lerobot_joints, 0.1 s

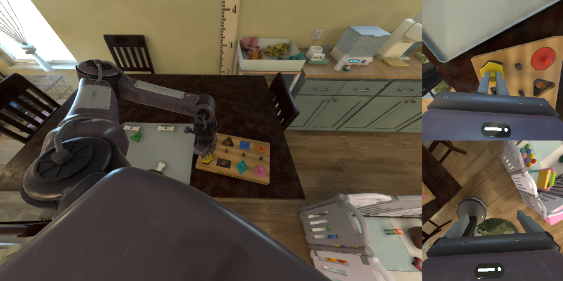R joints -15 131 8 107 -66 34 123, 431 -410 300, 0 0 -100, 0 -100 0, 110. L joints 84 62 -106 119 -72 -13 58, 369 245 75, -1 0 -100, 100 3 -1, 14. Torso joints 884. Base. Head 35 55. Camera 116 39 669, 47 33 -82, 57 -82 0
{"right_j1.pos": -14.7, "right_j2.pos": 131.2, "right_j3.pos": 8.0, "right_j4.pos": 107.5, "right_j5.pos": -66.0, "right_j6.pos": 34.2, "right_j7.pos": 123.5, "right_grip.pos": 100, "left_j1.pos": 84.2, "left_j2.pos": 61.8, "left_j3.pos": -106.4, "left_j4.pos": 119.4, "left_j5.pos": -72.5, "left_j6.pos": -12.7, "left_j7.pos": 57.7, "left_grip.pos": 13, "t1.pos": 883.6, "forward.pos": 0.0, "left.pos": 0.0, "turn_left.pos": 0.0, "pan.pos": 34.7, "tilt.pos": 55.0}

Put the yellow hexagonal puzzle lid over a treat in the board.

{"right_j1.pos": -14.7, "right_j2.pos": 131.2, "right_j3.pos": 8.0, "right_j4.pos": 107.4, "right_j5.pos": -66.0, "right_j6.pos": 34.2, "right_j7.pos": 123.5, "right_grip.pos": 100, "left_j1.pos": 82.8, "left_j2.pos": 61.0, "left_j3.pos": -106.9, "left_j4.pos": 118.0, "left_j5.pos": -70.9, "left_j6.pos": -13.7, "left_j7.pos": 56.8, "left_grip.pos": 10, "t1.pos": 883.7, "forward.pos": 0.0, "left.pos": -0.1, "turn_left.pos": 0.0, "pan.pos": 34.6, "tilt.pos": 55.0}
